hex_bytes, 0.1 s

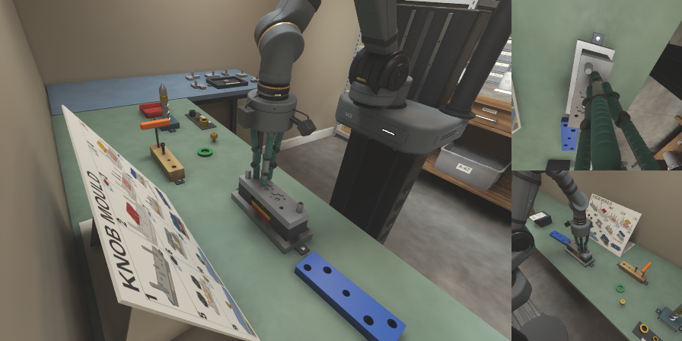R 45 358 521, 0 100 1, -6 -1 100, 20. Base. Camera 1266, 4 55 83, 100 -7 0

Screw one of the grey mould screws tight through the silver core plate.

80080080080C7FF573D73800800800
